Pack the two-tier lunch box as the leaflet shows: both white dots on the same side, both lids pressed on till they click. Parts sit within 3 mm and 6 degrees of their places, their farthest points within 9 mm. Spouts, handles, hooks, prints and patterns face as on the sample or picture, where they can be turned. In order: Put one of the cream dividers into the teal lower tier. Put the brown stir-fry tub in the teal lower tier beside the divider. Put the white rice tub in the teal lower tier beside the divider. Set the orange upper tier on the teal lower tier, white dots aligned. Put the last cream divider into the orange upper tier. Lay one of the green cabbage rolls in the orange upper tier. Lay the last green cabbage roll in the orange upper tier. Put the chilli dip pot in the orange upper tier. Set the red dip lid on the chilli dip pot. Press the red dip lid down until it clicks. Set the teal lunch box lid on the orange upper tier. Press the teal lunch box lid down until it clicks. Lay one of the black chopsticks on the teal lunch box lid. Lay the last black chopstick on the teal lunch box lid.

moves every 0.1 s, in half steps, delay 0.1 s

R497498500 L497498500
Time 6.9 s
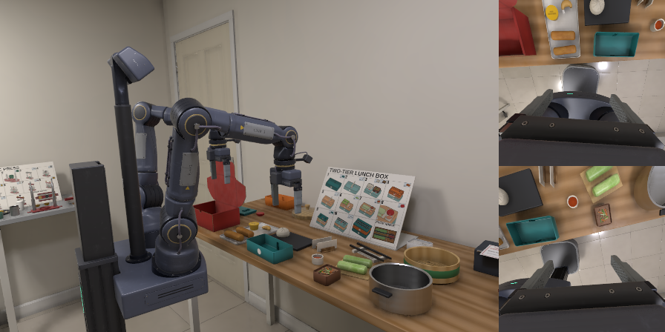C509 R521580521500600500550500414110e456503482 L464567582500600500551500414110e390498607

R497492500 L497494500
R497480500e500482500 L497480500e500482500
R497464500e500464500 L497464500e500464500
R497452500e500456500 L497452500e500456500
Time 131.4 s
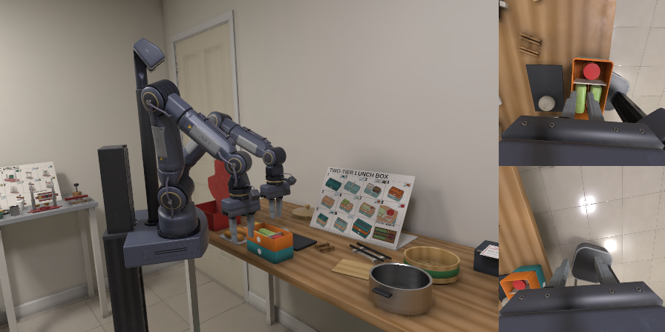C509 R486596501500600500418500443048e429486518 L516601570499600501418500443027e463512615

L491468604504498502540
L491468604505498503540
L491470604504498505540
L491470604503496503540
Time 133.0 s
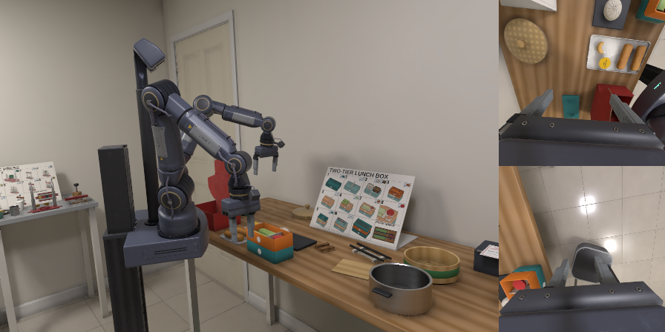C509 R486596501500600500417500443048e429486518 L510574662490599510424499435110e442493662

L480490606504496502500
L472508602504496502500
L464530596504498502500
L455550582504498502500
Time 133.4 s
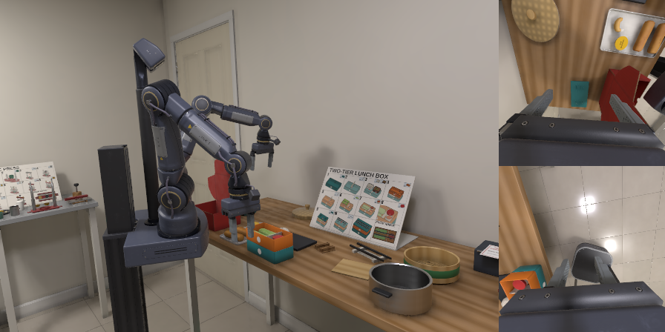C509 R486596501500600500417500443048e429486518 L506574684488598512425499434110e439493668

L450564568504498502500
L447572555504498502500
L446578551
L448580547501498502500
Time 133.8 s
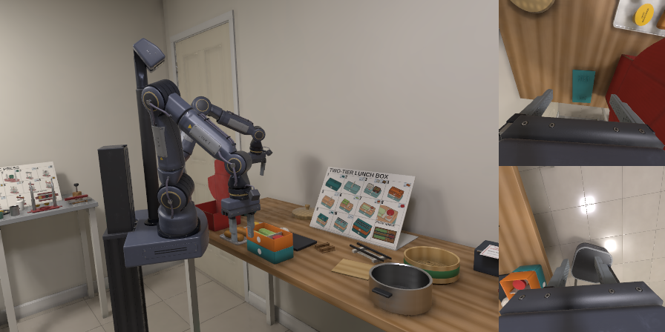C509 R486596501500600500417500443048e429486518 L495589698486598515426499433110e437494673

L448580547504498502500
L448580544
L447580545501498502500
L450572543501498502500
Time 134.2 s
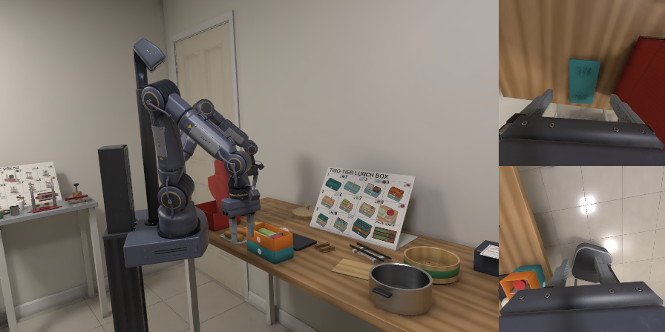C509 R486596501500600500418500443048e429486518 L484607709484597516427500432110e439497677

L458564537503498500500
L469546528
L480528516
L488514507
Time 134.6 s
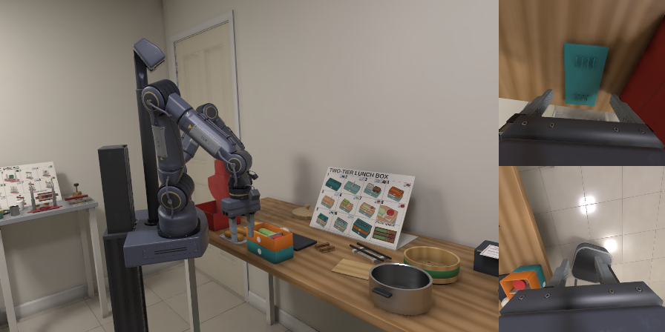C509 R486596501500600500418500443048e429486518 L476619716484597517428500431110e442501682

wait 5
L499498498
hold
L499498498
hold
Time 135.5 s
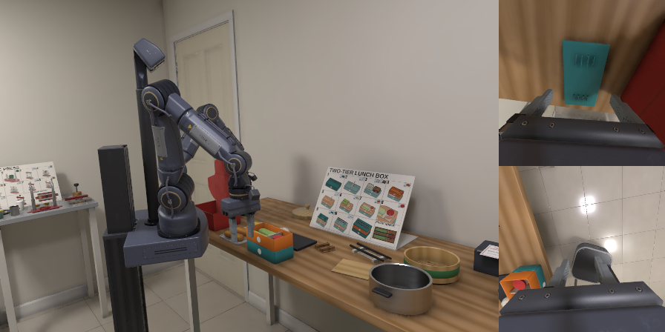C509 R486596501500600500418500443048e429486518 L475620716484597517428500431110e443502683

hold
L497510500
L497522500
L497536500
L498544501
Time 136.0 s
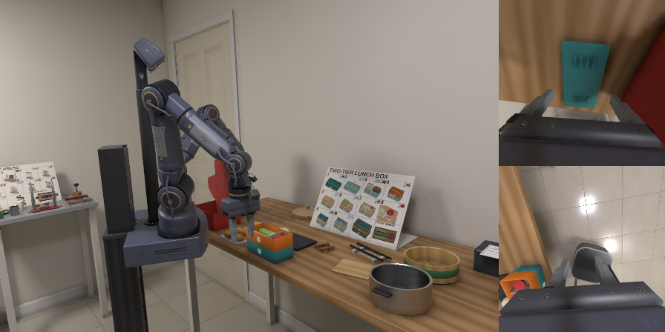C509 R486596501500600500417500443048e429486518 L475623716484597517428500431110e444503683

L498546501
L498540501
L497532500
L497524500
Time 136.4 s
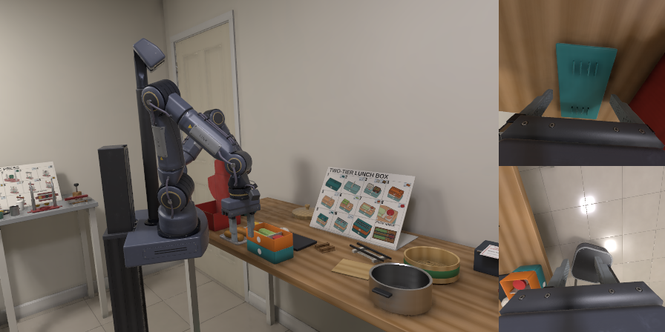C509 R486596501500600500418500443048e429486518 L475633717483597517428500431110e450509685

L497514500
L499508498
hold
hold
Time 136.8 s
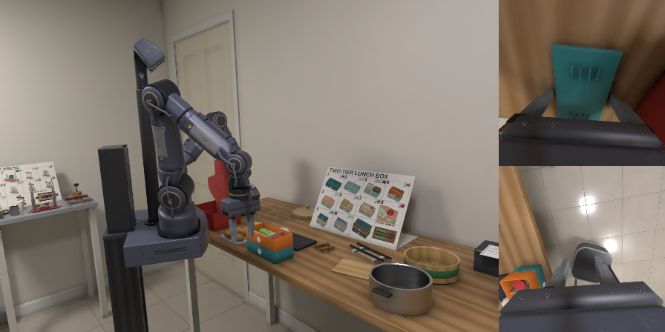C509 R486596501500600500417500443048e429486518 L475637716484597517428500431110e453511686

L498498501500502500483
hold
hold
hold
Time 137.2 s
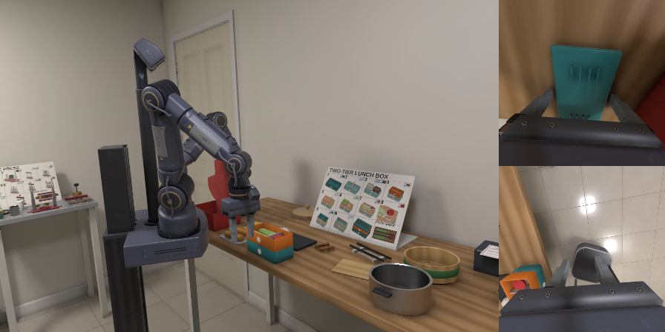C509 R486596501500600500417500443048e429486518 L475637717484597517427500432110e453511686

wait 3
L499500498500500500497
hold
hold
L497486500
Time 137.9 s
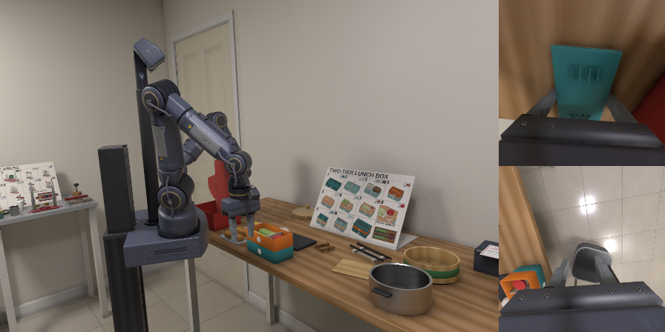C509 R486596501500600500418500443048e429486518 L475637717484597517427500431096e453511686

L497470500
L499448498
L500430497
L503414488
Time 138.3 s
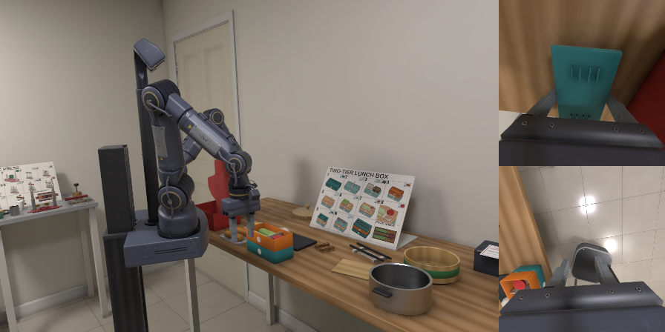C509 R486596501500600500418500443048e429486518 L475629716484597517427500431096e449507685

L504406479
L507400474
L509396470
L507398471
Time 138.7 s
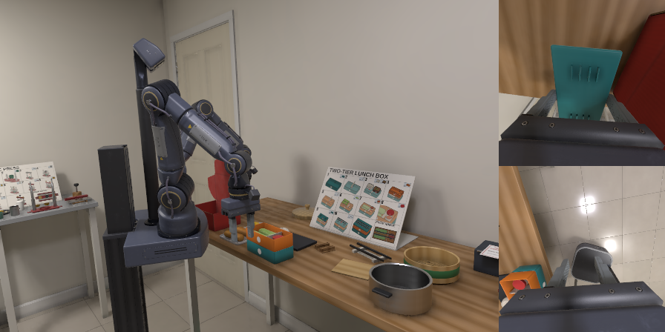C509 R486596501500600500417500443048e429486518 L477608712484597518427500432096e437497680

L507398471501502502500
L508396468
L508396468
L507396471
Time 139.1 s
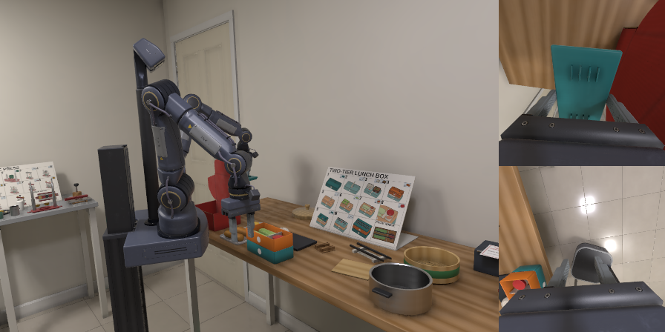C509 R486596501500600500418500443048e429486518 L479585705484597518426500432096e425490675

L507398471
L508400468500502500500
L509398467
L510406458
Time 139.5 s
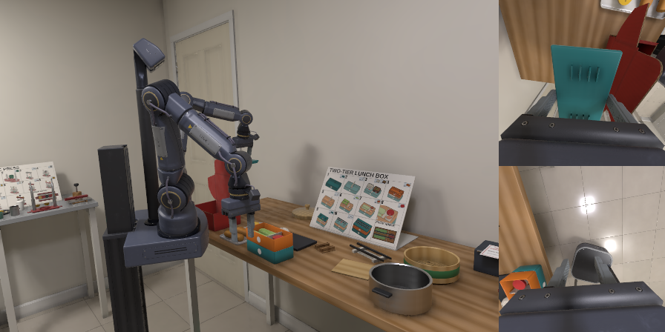C509 R486596501500600500418500443048e429486518 L481563698484597519426501433096e416487672

L514412447498502501500
L519424431
L523440417500504500500
L527460406
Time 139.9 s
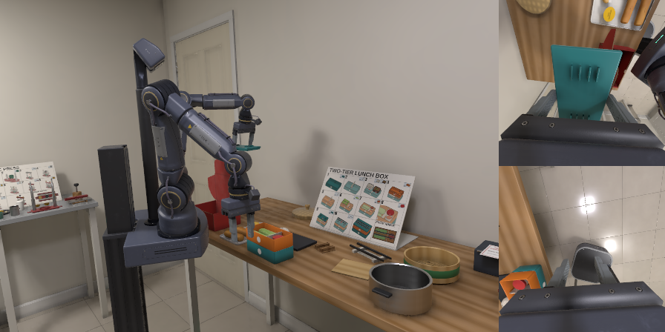C509 R486596501500600500418500443048e429486518 L485545685484597518425500434096e416487670

L528478401500504500500
L528492398e536498468
L528498401500504500500
L528500398
